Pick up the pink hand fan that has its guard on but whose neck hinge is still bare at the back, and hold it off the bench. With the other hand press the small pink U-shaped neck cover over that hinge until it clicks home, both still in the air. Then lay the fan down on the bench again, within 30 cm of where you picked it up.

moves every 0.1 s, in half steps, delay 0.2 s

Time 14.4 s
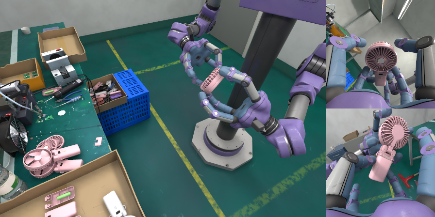C547 R546596382542515410456590494036t500472677i615500677m501529677r385500677 L541585359423465554515409461094t500556679i557500679m500443679r443500679

Lt500488500i488500500m500512500r512500500
Lt500501500i492500500m500512500r512500500
Lt500485493i478501491m500521491r521500491
Lt500470485i459500478m500540478r540500478
Lt500459478i447499466m500550467r552499466
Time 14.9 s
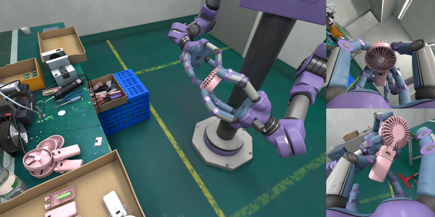C547 R546596382542515410456590494036t500472677i615500677m501529677r385500677 L541585359424465554515409461075t500549680i547500680m500454680r454500680

Lt500461480i448500469m500550470r551500469
Lm500550470
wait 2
Rt499531482m503456469
Rt499516492i506500497m503477488r494500497
Rt500482506i516500491m502511505r484500491
Rt500443508i517500491m501557508r478500487
Rt500425502i521500486m500568505r479500486
